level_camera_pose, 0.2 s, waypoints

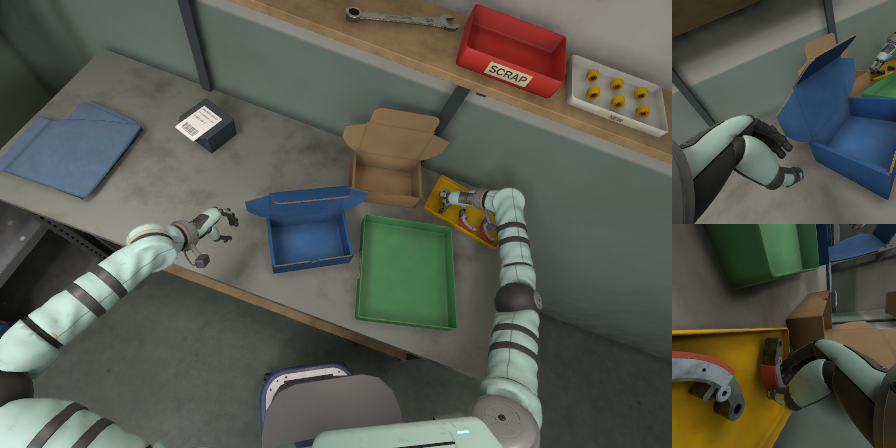R 501 880 516, 11 85 52, -99 5 13, 11, tips 14 27 104, 20 49 105, 4 52 105. L -142 758 311, 45 89 6, -22 17 -96, 24, tips 13 -21 105, 18 -57 105, 3 -58 105. Base. Camera 1757, 13 90 41, 99 -15 0
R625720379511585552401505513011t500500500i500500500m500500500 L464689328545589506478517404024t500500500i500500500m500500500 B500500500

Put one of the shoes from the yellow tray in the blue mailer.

R625710377511585552401504513000t501524490i497485494m500492497 Lt501501500m500501500
